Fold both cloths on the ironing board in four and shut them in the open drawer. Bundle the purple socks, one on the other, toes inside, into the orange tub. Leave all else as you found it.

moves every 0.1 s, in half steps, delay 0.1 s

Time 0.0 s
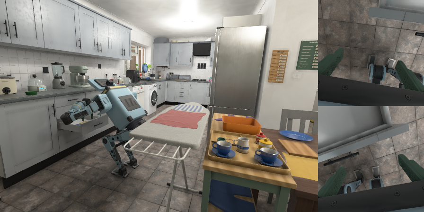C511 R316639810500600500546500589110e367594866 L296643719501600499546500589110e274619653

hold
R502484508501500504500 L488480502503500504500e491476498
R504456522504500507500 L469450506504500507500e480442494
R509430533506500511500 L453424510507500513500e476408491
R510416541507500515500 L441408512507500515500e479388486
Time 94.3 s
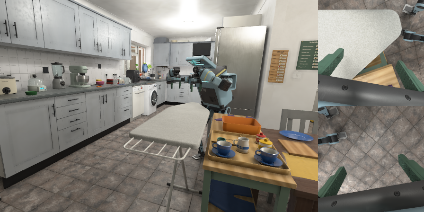C511 R551549748500600500416500445110e537527816 L596548677500600500584500555110e652526636

B504533540
B504535542
B504536543
B504537544
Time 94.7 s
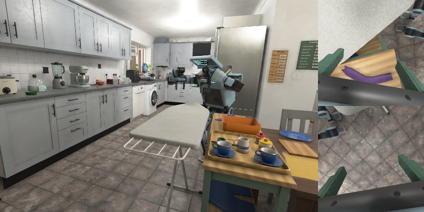C511 R561549722500600500423500436110e539527787 L615548656500600500577500564110e676526622

B504538546
B505539546
B505539546
B504538546
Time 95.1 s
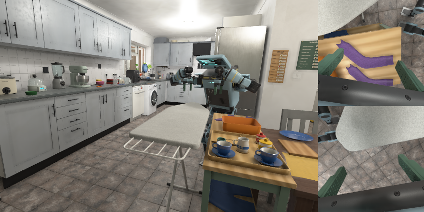C511 R578549692500600500433500426110e547527754 L640548635500600500567500574110e704526610

B504537546
B504537544
B504536542
B504534540
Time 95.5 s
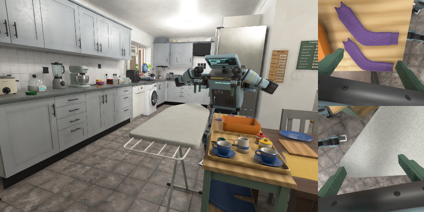C511 R598549666500600500444500417110e558527723 L667548617500600500556500583110e735526602

B504532539
B504530536
B504527533
B503524529
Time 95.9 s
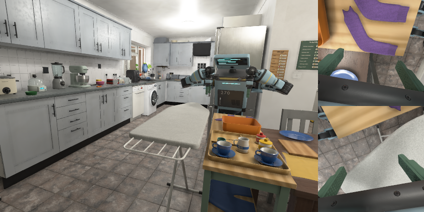C511 R618549645500600501454500411110e572527697 L693548605500600500546500589110e761526598

B503521526
B502518522
B502515518
B502512514
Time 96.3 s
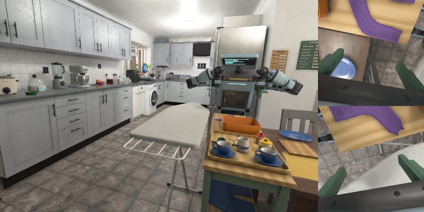C511 R633549632500600501462500408110e583527681 L711548599500600500538500592110e780526597

B501508510
B500504505
hold
hold
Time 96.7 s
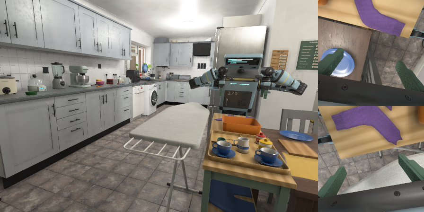C511 R639549628500600501465500407110e587527674 L718548597500600501535500594110e787526597

hold
hold
hold
hold
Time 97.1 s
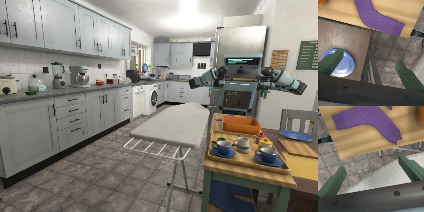C511 R638549628500600500464500407110e587527675 L717548597500600500536500593110e787526597

hold
R500518490500492500470e498496502 L480516514500482500470e496488499
R500536478500484500500e498494502 L461532530500462500500e485474497
R498550470500476500500e498492502 L447544541500448500500e474464495
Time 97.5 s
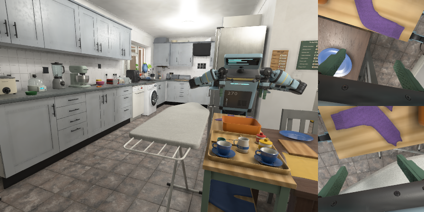C511 R639551627500600501468500405097e587526675 L715551599500600500526500596095e786525597

R499560464500472500500e500490500 L440550547500440500500e464458495
R500564461498470500500e503494495 L438552547500438502500e453470497
R500566459498468500500e510512488 L438552547500436502500e442494498
R498566460498468500500e513528485 L437552550500436502500
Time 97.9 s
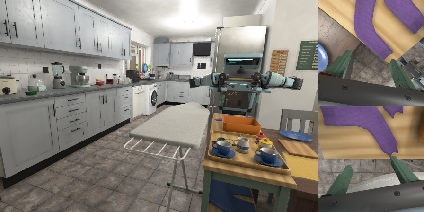C511 R638564619500600500489500401080e587525674 L702562609500600500482500598080e778517596

R498566460500470498500e513530485 L437552550500436502500
R500566461500470500500 L436552548500436502500
R501564463498472500500 L439552549500436502500
R500556471498478500500 L439550549500438502500
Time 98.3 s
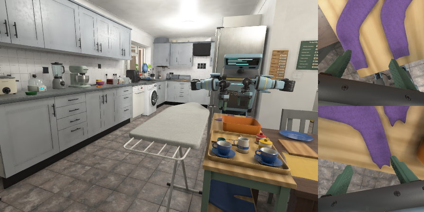C511 R638579610500600501513501401080e591531671 L688573620500600500438500579080e763521596

R498550480498484500500 L438554547500438500500
R499542486498488500500 L443554542500444500500
R500538490500492500500 L453556538500452502500
R501536496 L470554524500468502500
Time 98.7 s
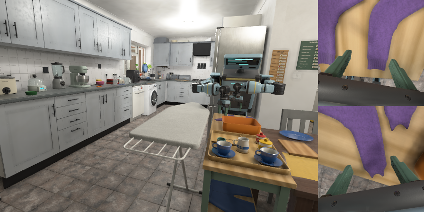C511 R638590606500600500524500403080e593536669 L675585630501600500411501545080e747528600

R502536498 L484552511500484502500
R500534498 L495552503
R500532500 L498548502500498500500
R500520500 L500528500
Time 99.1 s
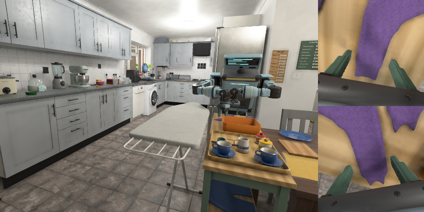C511 R638598605500600500525500403080e595541669 L672598632500600500406500534080e742537603

R500506500 L500510500
hold
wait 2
R500502500 L500502500
R500504500 L500504500
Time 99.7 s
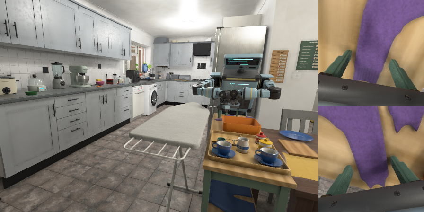C511 R638599605500600500525500403080e595541669 L672599633500600500406500534080e742538603

R500506500 L500506500
R500506500 L500504500
R500506500 L500504500
R500506500 L500506500
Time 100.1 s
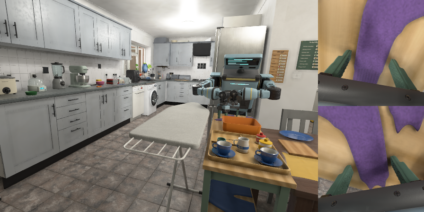C511 R638600605500600500525500403080e595542669 L672600632500600500406500534080e742539603

R500506500 L500506500
R500504500 L500504500
hold
hold
R500506500 L500504500
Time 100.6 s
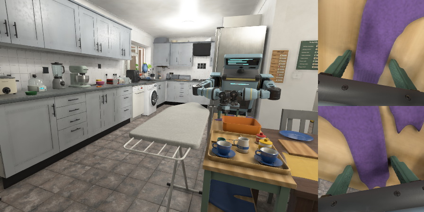C511 R638601605500600500525500403080e595542669 L672601632500600500406500534080e742539603

hold
hold
hold
R500504500 L500506500
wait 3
R500504500500500498460 L500506500500500500460
R500504500500500498460 L500504500500500500460
R500504500498500500460 L500504500500500500460
R500504500498500500460 L500504500500500500460
R502504498500500498490 L500504500500500500490
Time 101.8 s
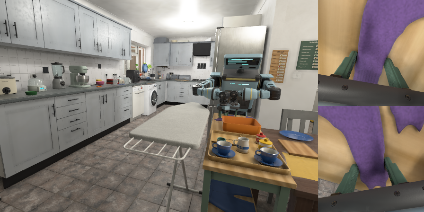C511 R638601606500600500525500403048e595542669 L672601633500600500406500534052e742539603

R501504496500500498490 L500504498500500500490
R500504498500500500490 L500504498500500500490
R500504500498500500490 L500504498498500500490
R500504498498500500490 L500504498498500500490
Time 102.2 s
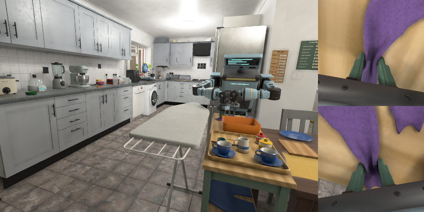C511 R638601606500600501525500403021e595542669 L672601633500600500406500534027e742539603

L500504498500500500494
R500504498500500498490
hold
R501488496 L504488497
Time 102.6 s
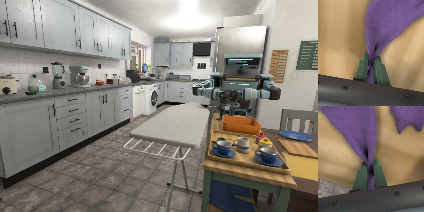C511 R638601606500600500525500403012e595542669 L672601633500600500406500534013e742539603

R505460495498500500500 L507458496
R515434493 L515432493
R525426491 L526426489
R541436481500502500500 L546438476500502500500e549458480
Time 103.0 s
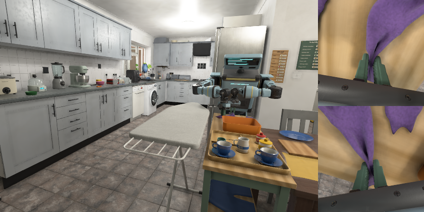C511 R640593605500600500525500403011e595539668 L674593632500600500406500534012e744535601

R563458469500504500500 L568460462500504500500
R581476459500506500500 L582478451500506500500
R587488456500506500500e570488445 L588490449500506500500
R589494457500506500500e577488447 L588494449500506500500
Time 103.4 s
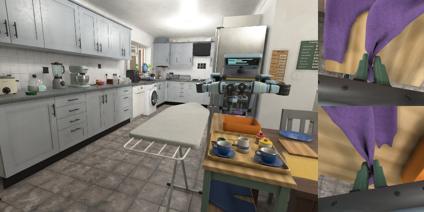C511 R652583599500600500523500403011e604535658 L687583624500600500407500536012e759529597

R589496457500506500500e582492453 L588496449500506498500
R581504459500506500500e580496461 L584504452500504498500
R568518466 L575516458500504500500
R543532483500502498500 L548530476
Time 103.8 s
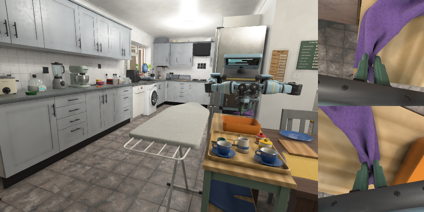C511 R673583588500600500518500402011e626533647 L708583613499600500409499540012e786529597

R509546504 L512544500500502498500
R484548520498502500500 L486550519
R475542530 L475544530
R481536526 L479538527
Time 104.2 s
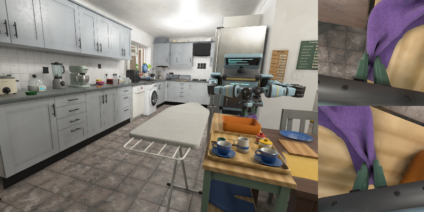C511 R675591589500600500517500401011e625538648 L711591612500600500409500542012e786533598

R487538517 L488538519
R493530507500498500540 L494532509500500502540
R498514502500500500540 L496516503500500500540
R500502500500500500540 L498502500500500500540
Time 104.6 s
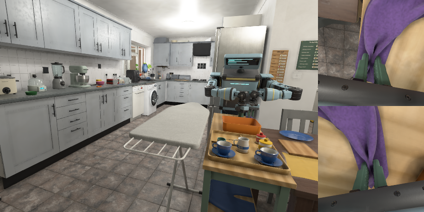C511 R672599593500600499517499401011e621542650 L708599617500600500409500542020e782538598

R500500500500500500540 L500498500500500500531
hold
L500500500
hold
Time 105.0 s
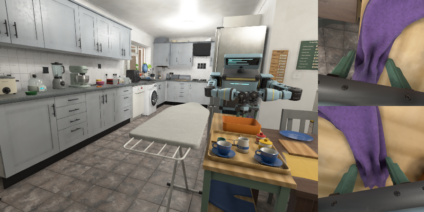C511 R672599593500600499517499401065e621542650 L708599617500600500409500542066e782538598

hold
R500482500 L502480500e502484498
R498448500 L502442500500504500500e503462493
R494428501500516500487e489462496 L509422494500520500540
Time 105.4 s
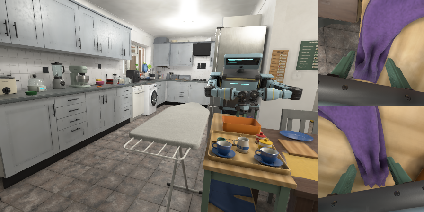C511 R672596593500600499517499401065e621542650 L708596617500600500409500542066e782537598

R487434505502540500500e487464498 L522428487500544500540
R485450505502556500500 L530442479500562500540
R482466504500562500500 L534456477500568498530
R478476504500564500500 L532462477500570498500
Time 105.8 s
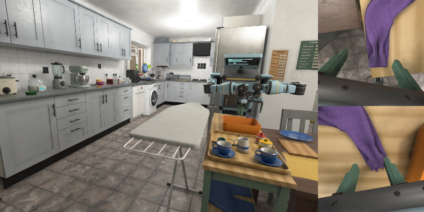C511 R670583594500600500485500401052e618535650 L713581614499600500430500571101e787528598

R478476504500564498500 L532464477500570498500
R480476504502564500500 L532464477500570498500
R482476504502564500500 L534466479500570498500
R483476506500564500500e485488507 L534466477500568498500e535478511
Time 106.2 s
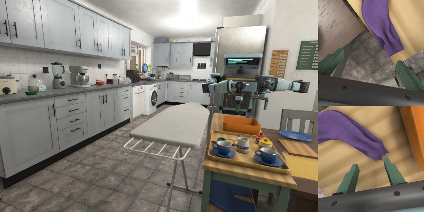C511 R665578595500600500441500420052e615534652 L720573609500600500475500597110e795524599

R481476506500562500500e483486508 L532464477500568498500
R478476504502562500500 L529466480500564498500
R480478504502564498500 L525472483500554500500
R482480504500558500500 L518482488500538500500
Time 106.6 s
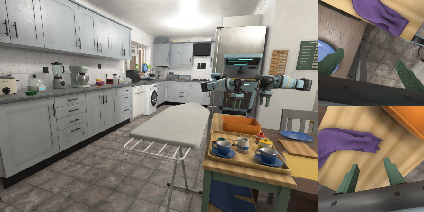C511 R661572596500600500410500456052e612532653 L727566604500600500524500597110e802520602

R484482503500548500500e489488506 L509492494
R490488502500532500500e493484504
R496496501500514500500e496488501 L498500500498500500500
R500500500
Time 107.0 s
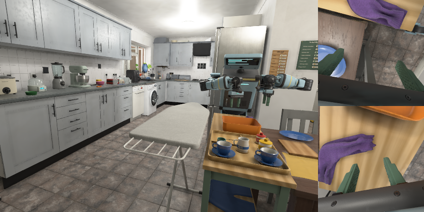C511 R658569596500600499401500486052e609530654 L729564603500600500535500594110e805519603

L500500500500500500500
R500500500500500500500
hold
hold
R504534489502498491506 L527500494
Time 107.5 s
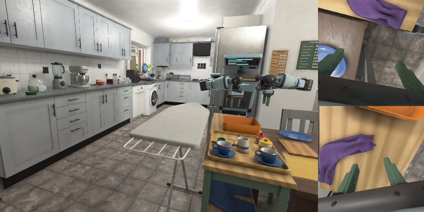C511 R658569596500600499401500486052e609529654 L729564603500600500536500593110e805519603

R506568478503498485500 L556498486
R508580478503500485500 L580498480
R507576482502500487500 L594498479e584498552
R504568489500498492500 L598498478
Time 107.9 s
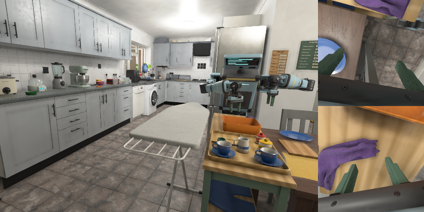C511 R659581593509600501401509486058e610536654 L739564600499600500536501593110e815520608

R501560496501498496500 L594496479
R500556498 L578498482502500498500
R500550498 L558498486
R500530500 L531500492
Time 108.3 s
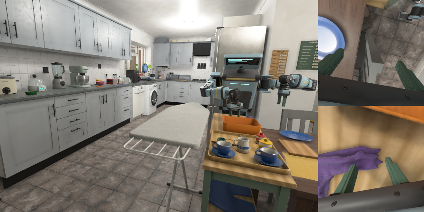C511 R660595592513599503402513485058e612544655 L759563596500600500536500593110e831521620

L512500498
hold
hold
hold
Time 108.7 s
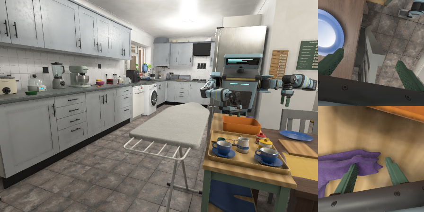C511 R660598592513599502402513485058e613546656 L763563595500600500536500593110e833521623

hold
R500502500
R500504500
R500508500
R502506500500500500490
R504504501
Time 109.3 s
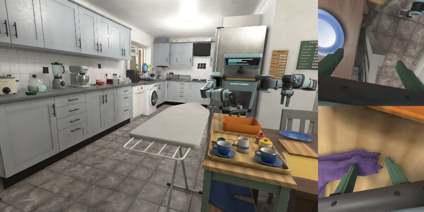C511 R660599591513599502402513485058e613546656 L763563595500600500536500593110e833521623

R506502501500500500486
R508502500
R509502502500500500490
R509504502
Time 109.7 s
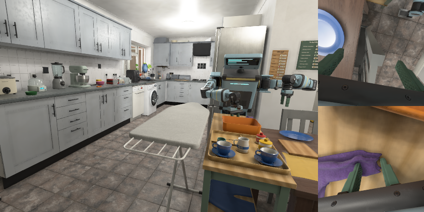C511 R661600592513599502402513485039e613547656 L763563595500600500536500593110e833521623

R509504502500500500490
R511506502
R508506500500500500490
R508506500
